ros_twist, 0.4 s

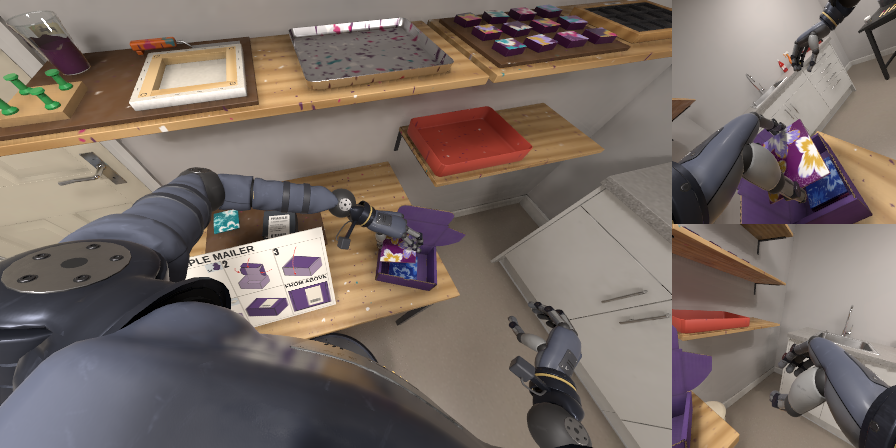R 369 -340 240, 68 18 -71, 67 -55 50, 37, tips 15 21 124, 21 73 126, 4 73 125, -12 74 122, -27 75 110. L 455 -31 202, 8 -40 -91, -14 90 -41, 94, tips 14 8 124, 24 -102 126, 6 -101 126, -10 -43 56, -22 -41 51. Base. Head 22 58. Camera 114 26 795, 49 20 -85, 37 -93 0

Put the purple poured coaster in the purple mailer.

right_twist: {linear: {x: 0.000, y: 0.000, z: 0.000}, angular: {x: 0.00, y: 0.00, z: 0.00}}
right_gripper: {position: 0.037}
right_thumb: {thumb_x: 0.000, thumb_y: 0.000, thumb_z: 0.000}
right_index: {index_x: 0.000, index_y: 0.000, index_z: 0.000}
right_middle: {middle_x: 0.000, middle_y: 0.000, middle_z: 0.000}
right_ring: {ring_x: 0.000, ring_y: 0.000, ring_z: 0.000}
right_little: {little_x: 0.000, little_y: 0.000, little_z: 0.000}
left_twist: {linear: {x: 0.045, y: -0.102, z: -0.139}, angular: {x: 0.69, y: 0.06, z: 0.02}}
left_gripper: {position: 0.080}
left_thumb: {thumb_x: 0.000, thumb_y: 0.000, thumb_z: 0.000}
left_index: {index_x: 0.000, index_y: 0.000, index_z: 0.000}
left_middle: {middle_x: 0.000, middle_y: 0.000, middle_z: 0.000}
left_ring: {ring_x: 0.000, ring_y: 0.000, ring_z: 0.000}
left_little: {little_x: 0.000, little_y: 0.000, little_z: 0.000}
cmd_vel: {linear: {x: 0.000, y: 0.000}, angular: {z: 0.000}}
head: {pan: 0.00, tilt: 0.00}
